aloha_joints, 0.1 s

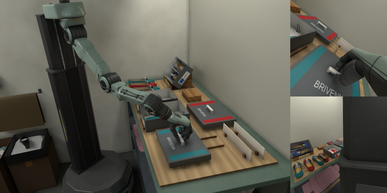R joints 7 49 45 34 -73 -62, 818 33 80, 3 3 -100, 63 78 4, 8, tips 20 42 149, 31 69 150, 9 70 150, -13 52 68. Torso joints 646. Base. Camera 1367 -787 767, -62 66 -41, 75 66 -7
[0.121, 0.848, 0.785, 0.595, -1.270, -1.086, 0.07, 0.020, 0.042, 0.149, 0.031, 0.069, 0.150, 0.009, 0.070, 0.150, -0.013, 0.052, 0.068, 0.646, 0.000, 0.000, 0.000]

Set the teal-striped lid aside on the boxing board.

[0.120, 0.848, 0.783, 0.593, -1.267, -1.086, 0.01, 0.020, 0.044, 0.149, 0.031, 0.068, 0.150, 0.009, 0.069, 0.150, -0.013, 0.052, 0.068, 0.646, 0.000, 0.000, 0.001]
